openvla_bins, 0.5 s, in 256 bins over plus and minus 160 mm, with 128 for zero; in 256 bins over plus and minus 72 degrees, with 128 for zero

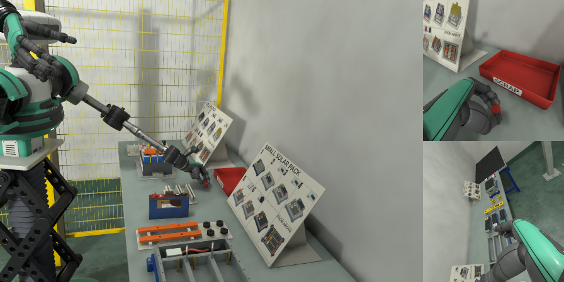R -323 -193 727, 88 32 35, 4 69 -72, 96, tips 15 -12 123, 21 106 124, 4 106 125, -13 107 122, -28 104 102. L -29 191 1500, 47 87 11, -34 29 -89, 12, tips 15 -35 124, 24 -63 125, 6 -62 125, -10 -41 57, -21 -41 52. Base. Camera 700, 7 -94 -33

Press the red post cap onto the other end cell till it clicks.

128 128 128 128 128 128 255 128 128 128 128 128 128 128 128 128 128 128 128 128 128 128 92 37 127 129 118 126 0 128 128 129 128 128 128 127 128 127 128 126 127 128 127 127 128 128 128
